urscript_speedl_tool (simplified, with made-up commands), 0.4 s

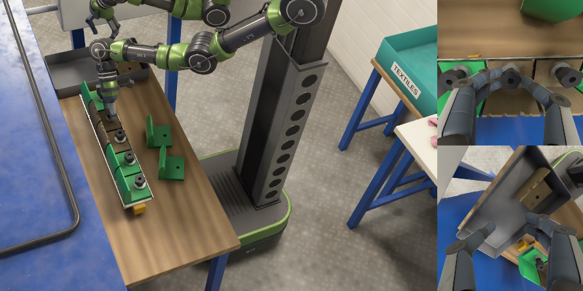R -279 1421 1600, 0 100 0, 95 0 -30, 48, tips 0 -33 146, 12 33 147, -12 32 146. L -216 1482 1272, 0 100 0, 30 0 -95, 30, tips 0 26 145, 12 -21 147, -12 -22 146. Base. Camera 2438, 9 79 61, 99 -11 0

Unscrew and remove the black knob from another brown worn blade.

right: speedl(in_tool([0.000, 0.000, 0.000, 0.00, 0.00, 0.00]), a=5)
right: rq_move(158)
right: set_thumb([0.000, 0.000, 0.000])
right: set_index([0.000, 0.000, 0.000])
right: set_middle([0.000, 0.000, 0.000])
left: speedl(in_tool([0.003, -0.004, 0.001, 0.00, 0.00, 1.66]), a=5)
left: rq_move(131)
left: set_thumb([0.000, 0.044, 0.000])
left: set_index([0.000, -0.038, 0.000])
left: set_middle([0.000, -0.038, 0.000])
set_base([0.000, 0.000, 0.000])
